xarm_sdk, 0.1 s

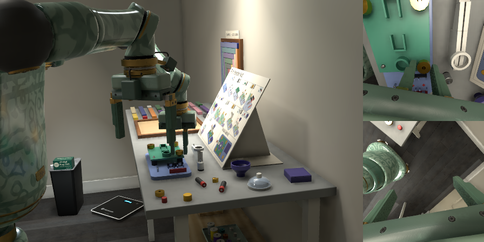R 445 -173 216, 0 0 -100, 89 -46 0, 110. L 500 234 54, 0 0 -100, 99 -11 -1, 28. Base. Camera 532 -935 414, -2 97 -22, 100 0 -5
right.set_servo_cartesian([444.5, -172.8, 216.1, 180.0, 0.3, 62.9])
right.set_gripper_position(850)
left.set_servo_cartesian([500.4, 233.8, 54.1, -179.7, -0.1, 83.4])
left.set_gripper_position(218)
base.move(0.0, 0.0, 0.0)

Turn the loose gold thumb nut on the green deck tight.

right.set_servo_cartesian([444.5, -172.8, 216.2, 180.0, 0.3, 62.9])
left.set_servo_cartesian([500.4, 234.0, 54.5, -180.1, -0.2, 83.2])
